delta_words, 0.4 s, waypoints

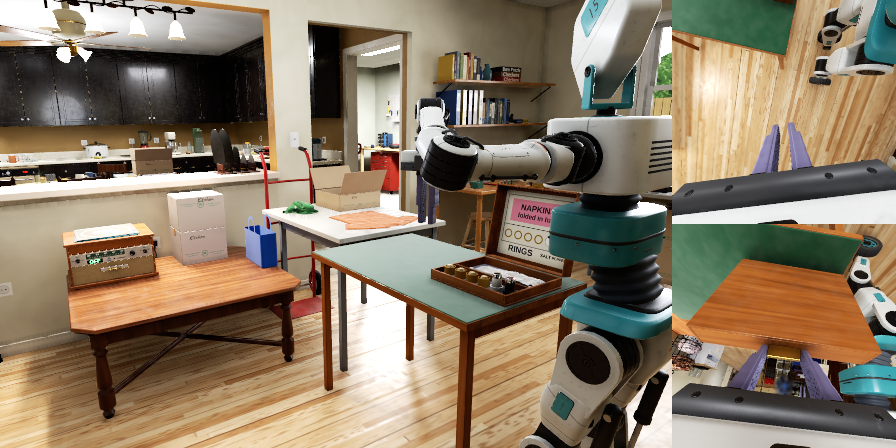R 766 227 1694, -66 64 -40, 52 0 -85, 61. L 221 230 1101, -1 100 0, 79 1 -62, 16. Base. Camera 578, 0 21 98, 100 2 0

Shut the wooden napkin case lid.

R left 5 up 1 near 3 tipright 1 close 7 L right 0 B500500500
